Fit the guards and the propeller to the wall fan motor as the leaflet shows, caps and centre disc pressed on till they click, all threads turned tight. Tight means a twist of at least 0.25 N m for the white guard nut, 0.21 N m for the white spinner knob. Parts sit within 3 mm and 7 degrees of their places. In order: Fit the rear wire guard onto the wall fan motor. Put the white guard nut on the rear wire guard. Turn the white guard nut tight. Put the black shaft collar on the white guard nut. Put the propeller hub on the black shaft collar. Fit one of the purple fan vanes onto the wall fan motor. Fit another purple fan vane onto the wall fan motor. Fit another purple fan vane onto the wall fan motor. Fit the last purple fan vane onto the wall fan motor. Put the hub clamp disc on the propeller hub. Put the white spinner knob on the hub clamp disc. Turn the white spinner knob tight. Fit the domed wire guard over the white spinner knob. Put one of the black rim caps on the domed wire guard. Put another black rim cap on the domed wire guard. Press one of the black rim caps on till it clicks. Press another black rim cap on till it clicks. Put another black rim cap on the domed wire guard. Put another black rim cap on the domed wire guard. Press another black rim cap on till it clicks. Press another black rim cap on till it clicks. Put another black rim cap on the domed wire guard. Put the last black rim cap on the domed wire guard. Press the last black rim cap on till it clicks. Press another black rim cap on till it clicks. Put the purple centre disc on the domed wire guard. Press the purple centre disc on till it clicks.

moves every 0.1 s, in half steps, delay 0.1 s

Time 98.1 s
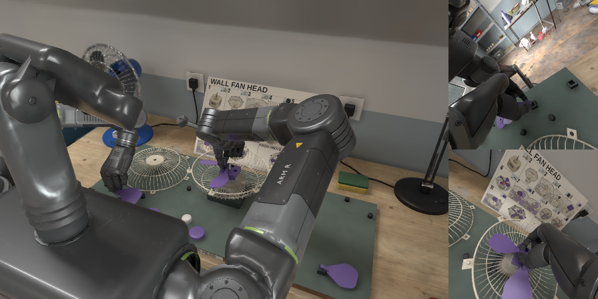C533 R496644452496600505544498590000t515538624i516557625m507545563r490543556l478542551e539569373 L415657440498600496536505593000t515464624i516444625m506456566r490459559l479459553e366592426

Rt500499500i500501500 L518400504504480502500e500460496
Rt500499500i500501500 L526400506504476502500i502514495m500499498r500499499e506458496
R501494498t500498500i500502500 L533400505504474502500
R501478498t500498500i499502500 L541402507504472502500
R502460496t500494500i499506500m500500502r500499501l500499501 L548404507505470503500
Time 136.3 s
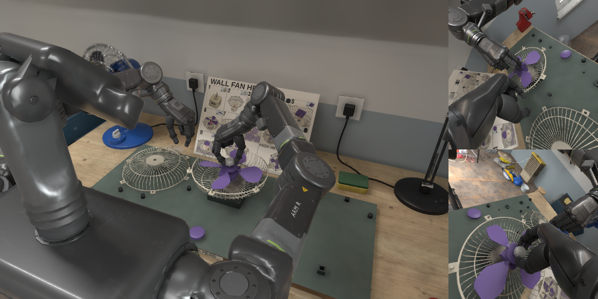C533 R500639450500600500400500503022t515527624i524563625m506563625r490543556l478542551e537603378 L462635469500600499409501541012t515472624i515434626m506456574r490460566l478461559e384588431

R506498496
hold
R502498501
hold
R500496500
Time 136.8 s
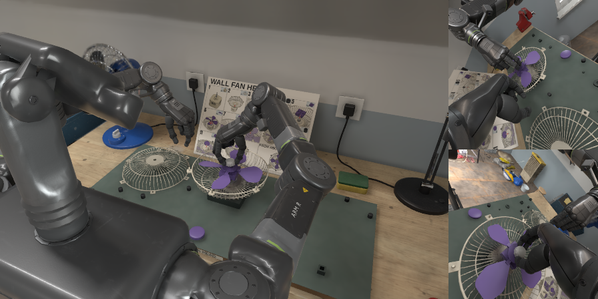C533 R500640450500600500400500503022t516527624i524564625m506563625r490543556l478542551e537603378 L462635469500600499409501541012t515472624i515434626m506456574r490460566l478461559e384588431

R500498500500500500500t500516497
R499500497
R500502496
hold
hold
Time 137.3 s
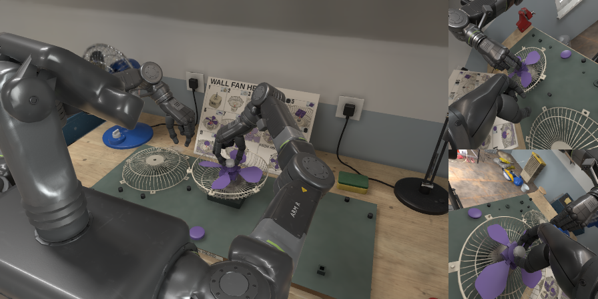C533 R500640450500600500400500503022t517527625i524564625m506562625r490543556l478542551e537604379 L462635469500600499409501541012t515472624i515434626m506456574r490460566l478461559e384588431

R501498498500540500500
R501498498501578498500t499516496e574522452
R502498496502592501500
R502496496502594501500t500512497i499494499m499497499
R502496496502592501500t501512497e546488464
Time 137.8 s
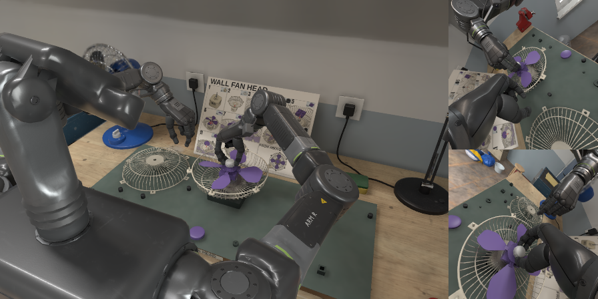C533 R500640450501600500412501547021t514527625i524563625m507561625r490543556l478542551e549607371 L462635469500600499409501541012t515472624i515434626m506456574r490460566l478461559e384588431

R499498497502590501500t502513497i499494498m499495498e529488476
R499498497501592503500t503515496i498492497m500494497
R501498498501592503500t504515496
R501496498500594500500
R499496497500600500500
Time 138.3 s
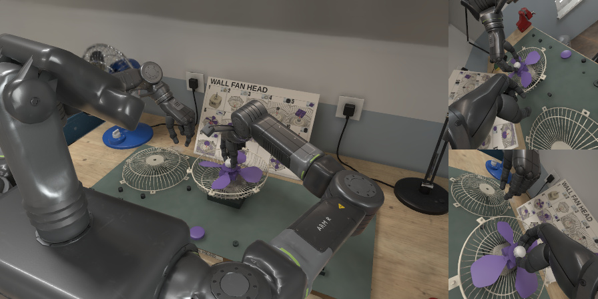C533 R501640450500600500478500598021t513527625i524563625m506562625r490543556l478542551e555604365 L462635468500600499409501541012t515472624i515434626m506456574r490460566l478461559e384588431

R498496499500602500500
R498496499500604500500
R499496497501604498500e421490553
R499496497499606497500e415462552
R499496497498604499500t506516496i499493498m500495498e413438547
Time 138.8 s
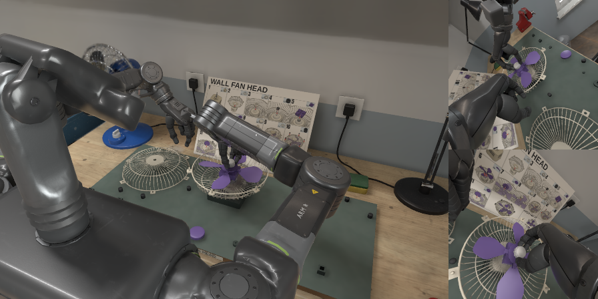C533 R501640450499600501566500575021t513527625i524563625m506561625r490543556l478542551e542602376 L462635468500600499409501541012t515472624i515434626m506456574r490460566l478461559e384588431

R499496497498606499500e405436541
R499494497498596499500t504511498i499495499m500496499e407456531
R498494499500556500500t501503500i500499500m500499500
R500496500500510500500t500499500i500500499m500500499
R501496498498456499500t500498500i500501500m500501500e532478489
